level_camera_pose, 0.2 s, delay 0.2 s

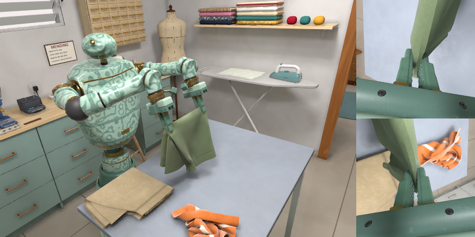R -62 458 865, 29 93 -23, 72 -37 -59, 7. L 84 461 1040, 29 93 -24, -72 38 58, 10. Base. Camera 1598, -2 43 90, 100 5 0
R484615466529593477572463441007 L521615510529593476428538558010 B500500500

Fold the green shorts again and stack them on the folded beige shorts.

R484614466529593477572462441007 L521615510530593476428538558005 B471411498
